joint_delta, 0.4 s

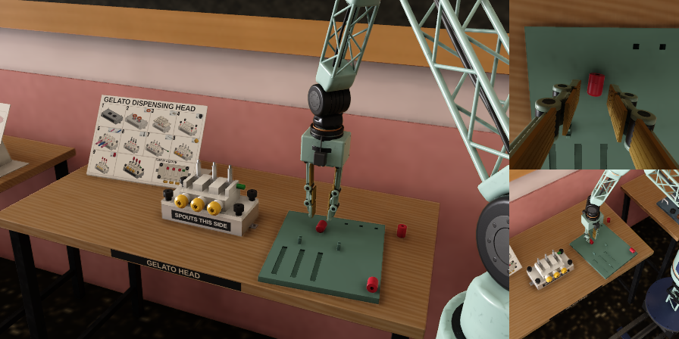R joints 50 44 115 -6 19 48, 472 -552 88, 0 -5 -100, -100 3 0, 42. Torso joints 229. Base. Camera 206 712 765, 32 -86 -40, -93 -36 2

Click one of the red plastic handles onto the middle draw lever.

R500531505462459541499 B500500500
